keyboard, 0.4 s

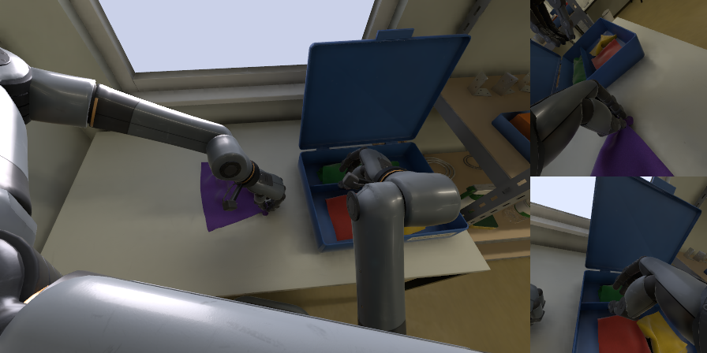R 190 446 301, -27 93 24, 35 -14 93, 22, tips 17 27 123, 25 66 124, 6 66 125, -14 66 121. L 5 571 284, -10 99 -1, -99 -10 -10, 0, tips 16 -39 124, 24 -53 125, 6 -53 124, -13 -52 121. Base. Head 10 56. Camera 1398, 0 83 56, 100 0 0

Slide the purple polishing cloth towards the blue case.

L> z33 thumb -1 16 2 index 1 -13 0 middle 0 -9 0 ring -1 -9 0
